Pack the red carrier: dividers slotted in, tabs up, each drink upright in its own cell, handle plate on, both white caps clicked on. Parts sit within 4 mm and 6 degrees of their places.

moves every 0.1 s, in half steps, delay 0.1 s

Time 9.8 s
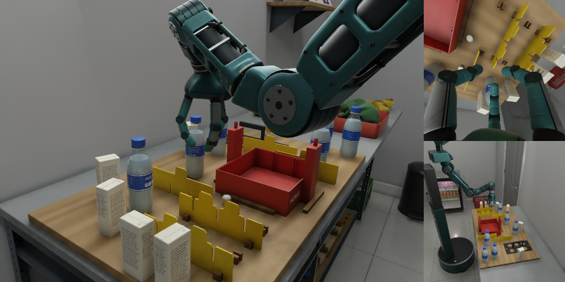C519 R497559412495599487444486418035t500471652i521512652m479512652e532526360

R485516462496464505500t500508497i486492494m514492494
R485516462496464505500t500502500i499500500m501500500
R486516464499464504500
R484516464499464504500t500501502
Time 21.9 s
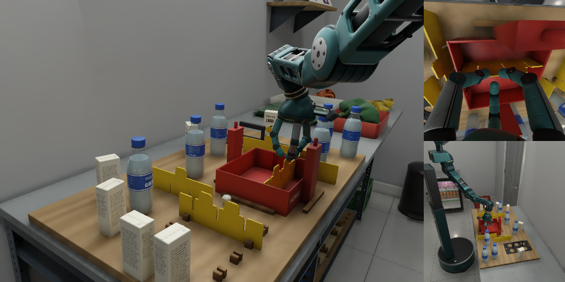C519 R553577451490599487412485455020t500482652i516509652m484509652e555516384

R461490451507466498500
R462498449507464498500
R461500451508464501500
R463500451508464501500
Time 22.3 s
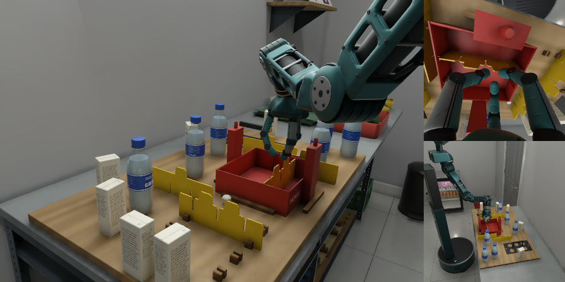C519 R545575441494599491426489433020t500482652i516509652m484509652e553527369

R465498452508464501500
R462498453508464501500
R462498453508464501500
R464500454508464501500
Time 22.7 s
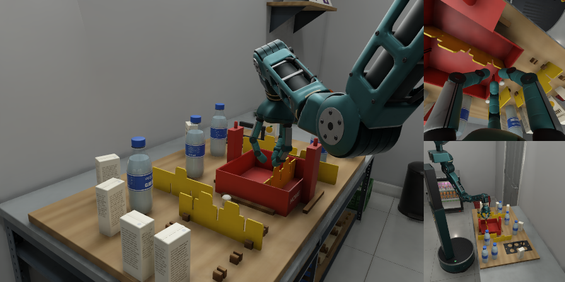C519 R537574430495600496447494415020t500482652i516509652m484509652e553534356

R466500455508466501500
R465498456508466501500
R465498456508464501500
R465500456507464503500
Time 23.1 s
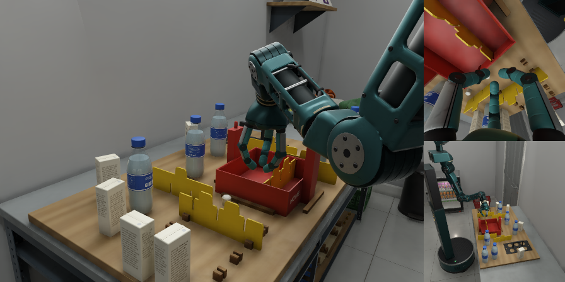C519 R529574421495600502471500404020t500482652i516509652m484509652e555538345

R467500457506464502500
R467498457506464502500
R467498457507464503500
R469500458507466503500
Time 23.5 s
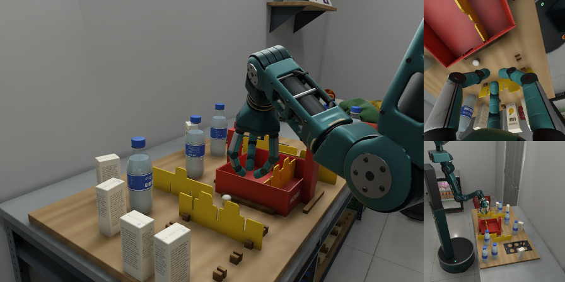C519 R522574411493600505498505400020t500482652i516509652m484509652e558541336

R469500458507466503500
R469500458507464503500
R468500460507464503500
R471506463505468504500
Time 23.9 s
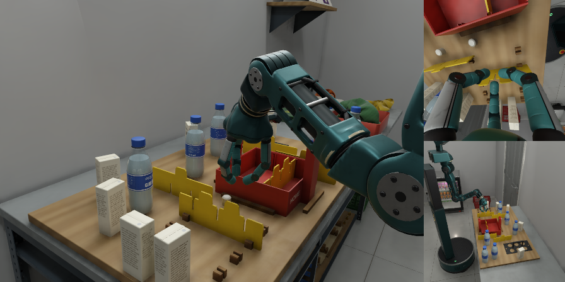C519 R515573402489599509525512404020t500482652i516509652m484509652e562542329

R476514469505472504500
R485514479504482501500
R495508492502492501500
hold
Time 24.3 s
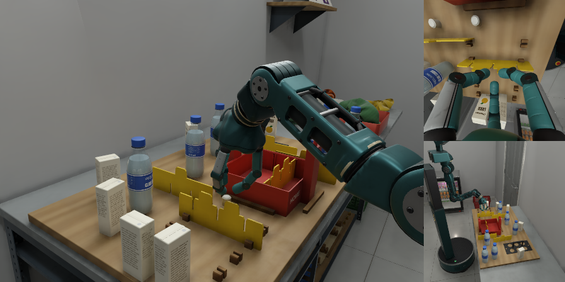C519 R511576397486598511541515410020t500482652i516509652m484509652e565542325

hold
hold
R500524500t500496500i504502500m497502500
R500548500
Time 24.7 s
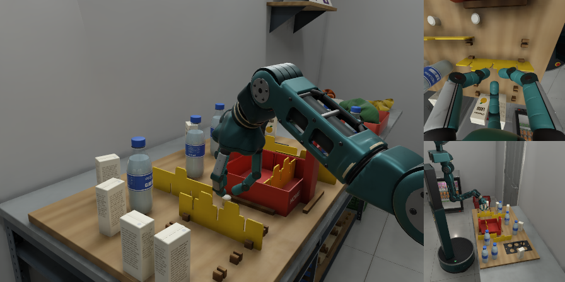C519 R511576397485598511541516410020t500481652i516509652m484509652e565542325

R500556500
R499550502
R500542500498500499500
R500530500
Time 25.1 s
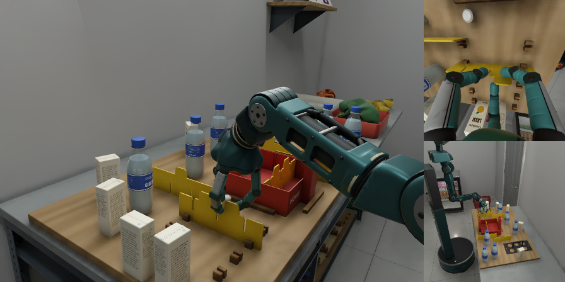C519 R511588397486598510541515410027t500478652i519511652m481511652e566542323

R500516500
hold
hold
hold
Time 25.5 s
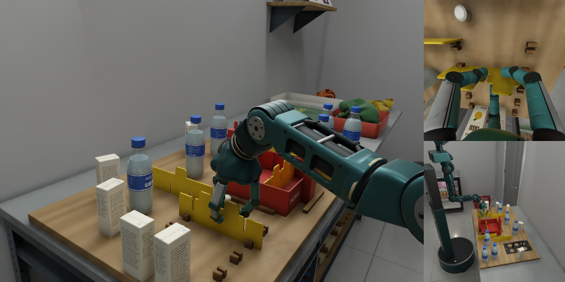C519 R511591397486599509541514410028t500478652i519511652m481511652e566542323

Rt500504500i496498500m504498500
hold
Ri496498500m504498500
Rt500504500i496498500m504498500
Ri496498500m504498500
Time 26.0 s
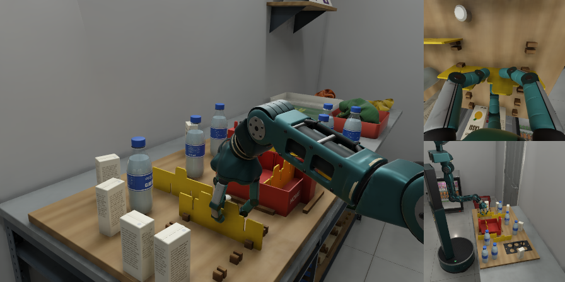C519 R511591397486599509541514410019t500482652i516509652m485509652e566542323

Rt500504500i496498500m504498500
Rt500504500i496497500m504498500
Rt500504500i496497500m504498500
Rt500504501i495497500m504498500
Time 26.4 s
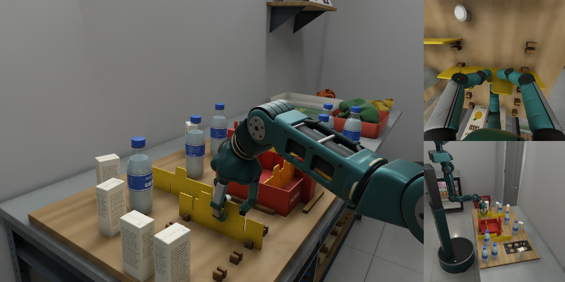C519 R511591397486599509541514410009t500486652i511506653m489506652e566542323

Rt500504501i495497500m501500500
Rt500505500i500500499
Rt500506499
Rt500507496i490494494m510494494
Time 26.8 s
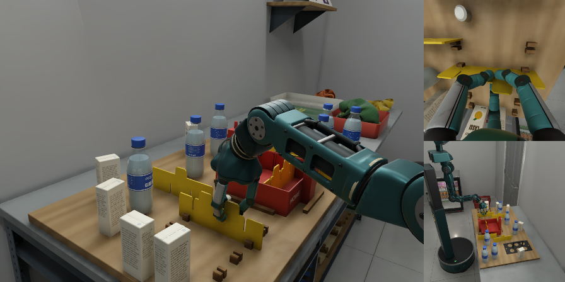C519 R511591397486599509541514410005t500491653i509505653m489506653e566542323

Rt500517489i475486483m526485482
Rt500527480i465480469m537479467
Rt500529477i464479464m538478463
R500490500
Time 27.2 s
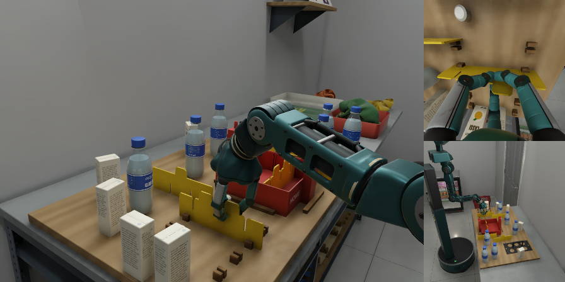C519 R511591397486599509541514410000t500494651i505503651m491505652e566542323

R500472500t500528478m537479464
R503452508500506500500
R509436521499518502500
R514434531499528502500
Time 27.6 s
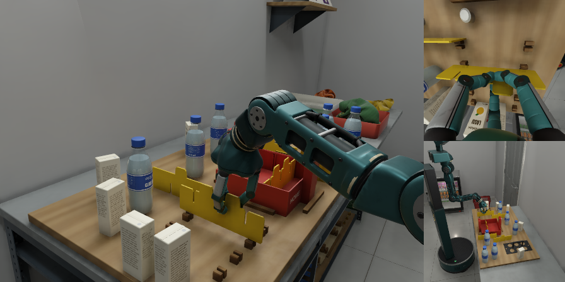C519 R511583398486599510538515409000t500494651i505503651m491505652e565542325

R515442538500534500500
R516452541500536500500
R516460543500536500500
R518464541498536499500
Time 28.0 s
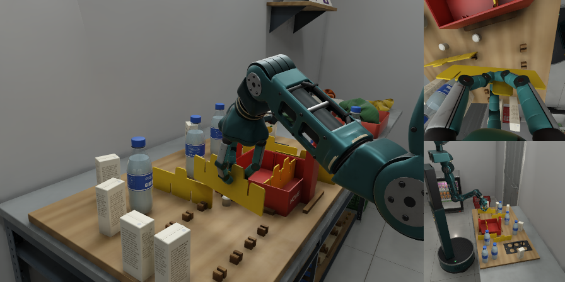C519 R515571406488598513514515402000t500494651i505503651m491505652e559541333

R518464541498536499500
R517464543500536500500
R517464543500536500500
R518464541500536500500
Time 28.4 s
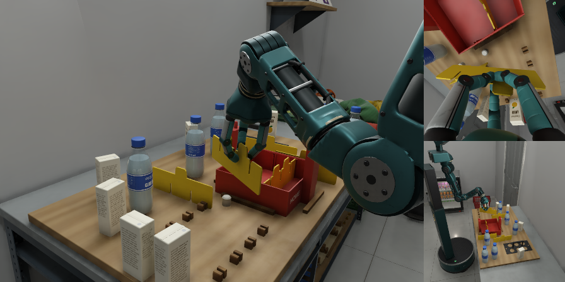C519 R519564416491598515487514402000t500494651i505503651m491505652e554539342

R517464543500536500500
R517468543500536500500
R517476543500536500500
R519490544500536500500
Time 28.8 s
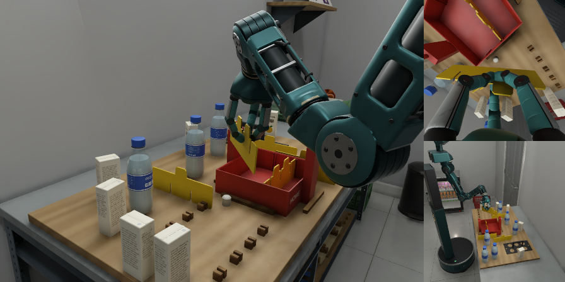C519 R523556425495598517460514409000t500494651i505503651m491505652e548535352

R519508544500536500500
R519520544500536500500
R519528546500536500500
R519530546500536500500
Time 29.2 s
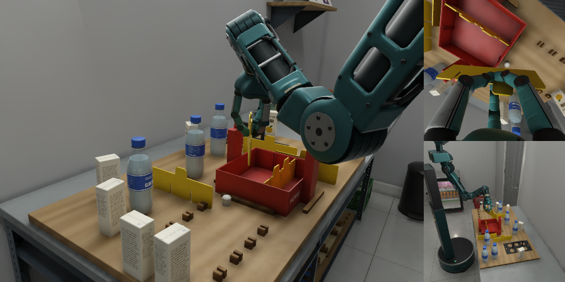C519 R527559435499599517437513423000t500494651i505503651m491505652e546531360

R519530546500536500500
R520530547500536500500
R520532547502536501500
R516532543502534501500
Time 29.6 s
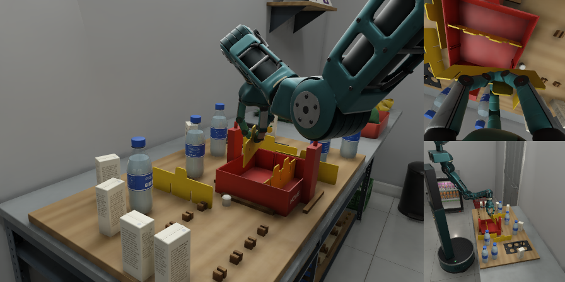C519 R531566445504599516419512443000t500494651i505503651m491505652e543525369

R514534536500528500500
R510526523500518500500
R505512510
R501502503500502500500
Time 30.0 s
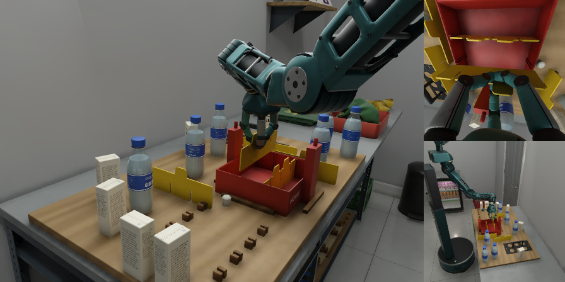C519 R534572452506599515410512459000t500494651i505503651m491505652e542519376

R501500498
hold
hold
hold
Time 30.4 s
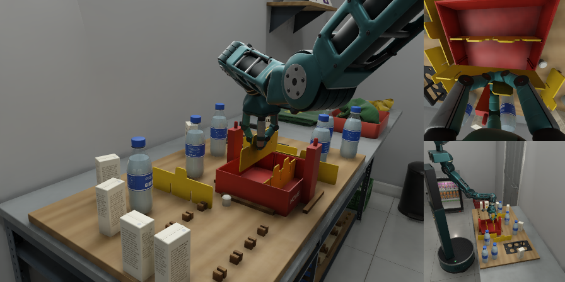C519 R534572452506599515410512459000t500494651i505503651m491505652e542519376

R496506499502500494500
R494510498504498491500
R496516499503498493500
R499520497
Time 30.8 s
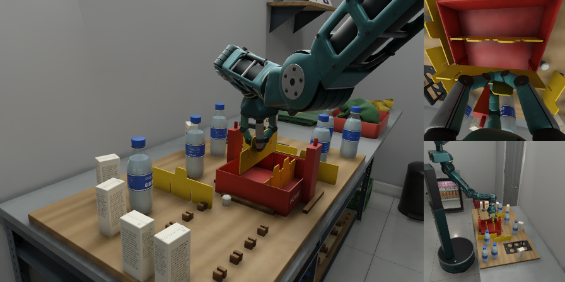C519 R534575452511598517411517459000t500494651i505503651m491505652e541519375

R499516497
R499508497
R499504497
R499506497
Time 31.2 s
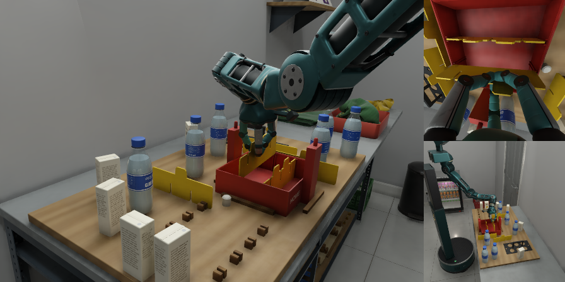C519 R534577451511598517411517459000t500494651i505503651m491505652e541519375

R499510497497500501500i465480465
R500514500495500502500
R503516503494500504500
R503516503494500504500
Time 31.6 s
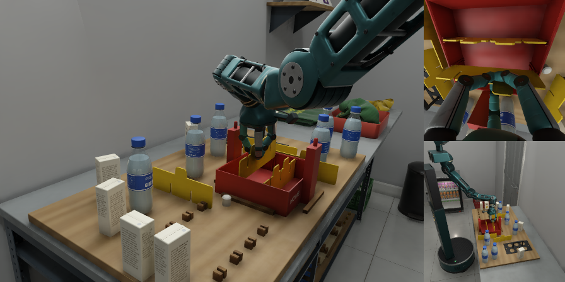C519 R534580451509599514410515458000t500494651i505503651m491505652e541518377

R501508503497500503500
hold
hold
R501522498
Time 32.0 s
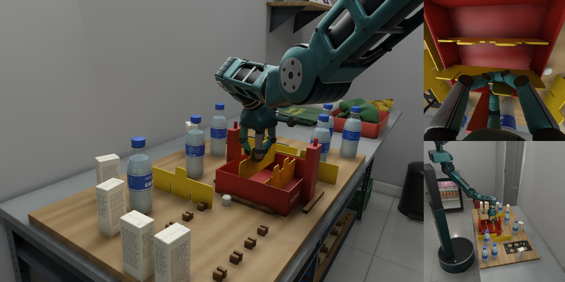C519 R534581452508599513410513458000t500494651i505503651m491505652e541517378

R500544500
R500546500
R500534500
R500518500
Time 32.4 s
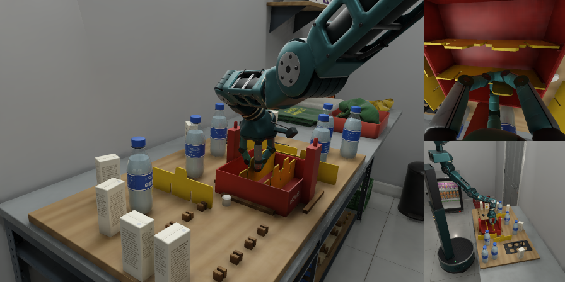C519 R534590452508599512410513458000t500494651i505503651m491505652e540514380

R500506500
hold
hold
hold
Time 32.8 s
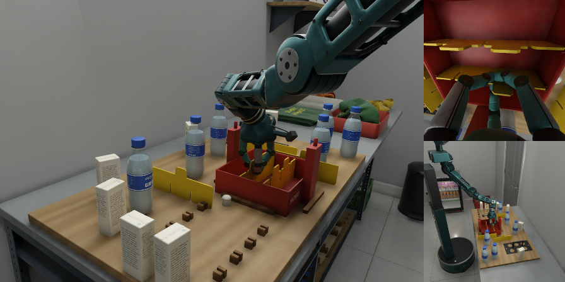C519 R534590452508599513410513458000t500494651i505503651m491505652e540514381

Rt500525482i468481470m534480469
Rt500511492i483490486m520488485
Rt500494500i503502499m501500498
Rt500488502i511506502m493504501
Rt500489502i511507502m492504501
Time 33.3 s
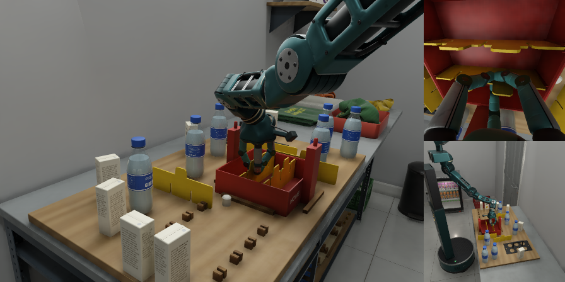C519 R534590452508599513410513458005t500489651i508505650m489506652e540514380

Rt500492502i511506503m493504501
R500500500i504502501m497502500
Rt500499500
R500486500i499499500m501499500
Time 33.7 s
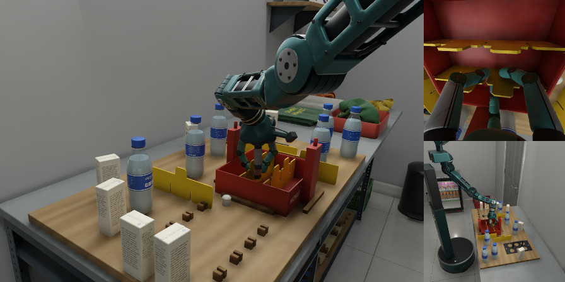C519 R534591452508599513410513458022t500481653i517510653m483510652e540514381

R500462500
R495438496500498500500
R486420492499494502500
R461430485499488504500
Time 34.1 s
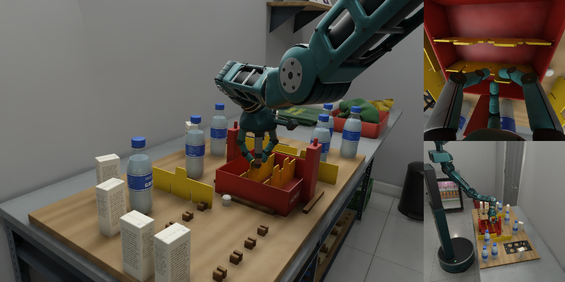C519 R533578451507599513411512456020t500481653i516509653m484509652e541518376

R427462474500478506500
R406490466500470506500
R401498463501468509500
R401500463500468511500
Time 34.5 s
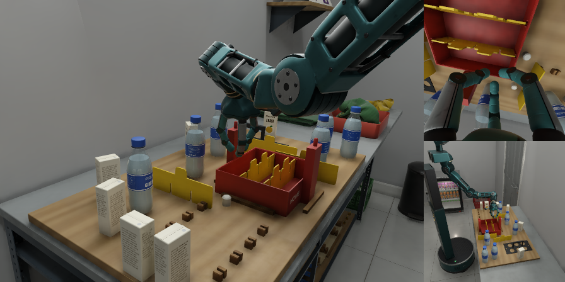C519 R514573444499599514421508440020t500481653i516509653m484509652e536521370

R401500463498470510500
R402498466498470510500
R404498467498470510500
R419506471499474508500
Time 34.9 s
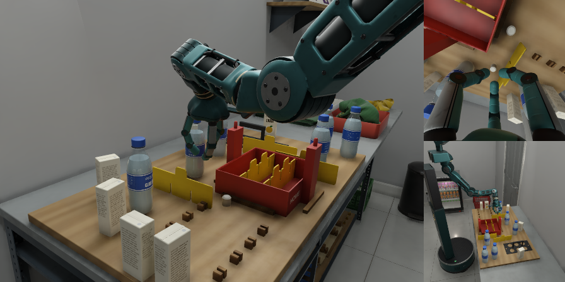C519 R493573437490599512436502423020t500481653i516509653m484509652e530521366

R440514479500482506500
R465514486499490504500
R485508494
R498502499499498502500
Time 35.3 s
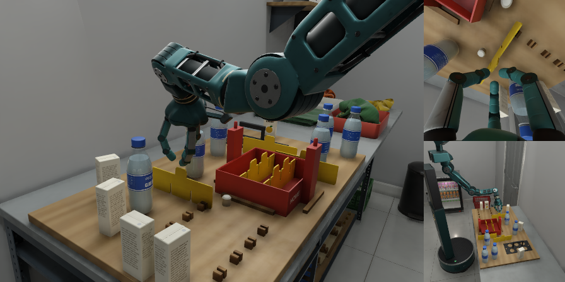C519 R483576433486599510443500418020t500481653i516509653m484509652e527520365

hold
hold
hold
R500522500t500496500i503502500m497502500
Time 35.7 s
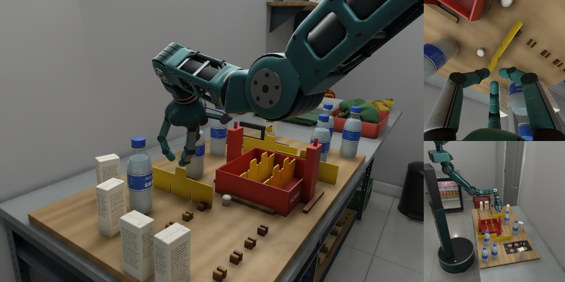C519 R484576433485598509444500417020t500481653i516509653m484509652e527520365

R500542500
R499544502t500497500m497502500
R499532502502500501500
R500518500
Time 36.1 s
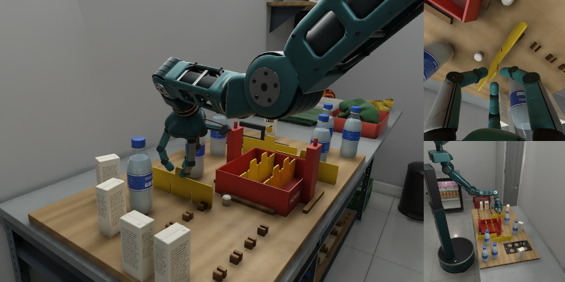C519 R483584434485598510444500417027t500478653i519511653m481511652e527519365

hold
hold
hold
Rt500505500i495497500m504497500
hold
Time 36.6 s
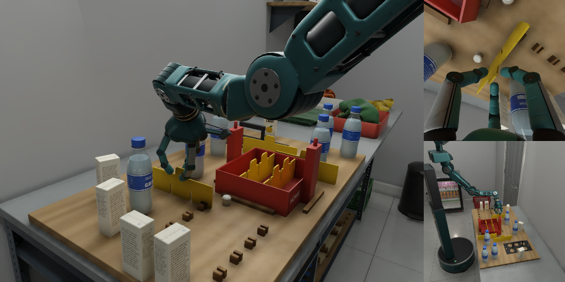C519 R483585433485598510444500417026t500478653i518511653m481511653e527520365

Rt500505500i495497500m504497500
Rt500505500i495497500m505497500
Rt500505500i495497500m505497500
Rt500505500i495497500m505497500
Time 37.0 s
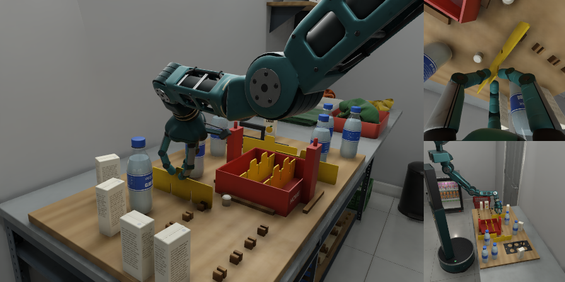C519 R483585433485598510444500417012t500485653i512507653m487507653e527520365

Rt500505500i495497500m505497500
Rt500505500i495497500m505497500
Rt500500499i499499499m505497499
Rt500502499i497498499
